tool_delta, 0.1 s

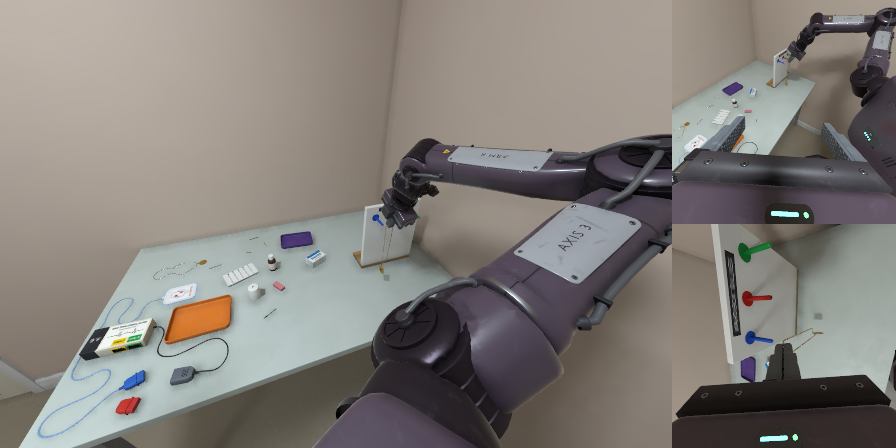R 175 380 611, -3 86 51, 37 48 -79, 1. L -341 130 109, 60 49 63, 73 -1 -69, 110. Base. Camera 655, 0 53 85, 100 0 0

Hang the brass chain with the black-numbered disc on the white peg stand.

R501490506500501499499 L500500500500500500500 B500500500
